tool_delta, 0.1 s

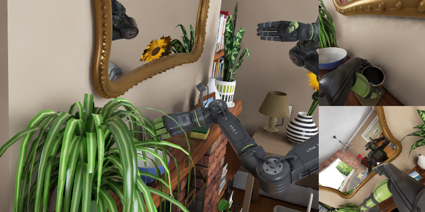R 421 141 1516, -75 8 -65, -65 3 76, 96, tips 15 -12 123, 21 106 124, 4 106 125, -13 107 122, -28 104 102. L 43 506 1377, -54 64 55, 78 14 60, 64, tips 16 -9 124, 21 -89 126, 4 -87 126, -12 -84 122, -27 -84 109. Camera 581, 3 29 96, 100 -9 0

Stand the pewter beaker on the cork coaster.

R500500500500500500500 L499500500500500500502t500502500i500498500m500498500r500498500l500498500
